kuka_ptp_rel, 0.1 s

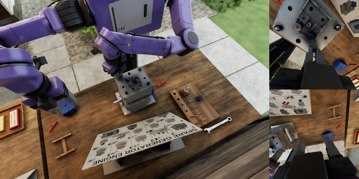R joints 132 87 68 119 -27 -136 85, 390 -383 1126, 0 0 -100, -1 -100 0, 60. L joints 68 -13 106 96 -53 -145 -173, 294 -159 1020, 0 0 -100, 47 -88 0, 12. Torso joints 797. Base. Camera 643 -215 1539, -43 16 -89, 42 91 -4

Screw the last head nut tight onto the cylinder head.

R: PTP_REL {A1 0.02, A2 0.02, A3 0.01, A4 0.05, A5 0.04, A6 -0.04, A7 0.06}
L: PTP_REL {A1 0.02, A2 0.02, A3 -0.02, A4 0.06, A5 0.01, A6 0.02, A7 0.03}
L: GRIP(21.8)
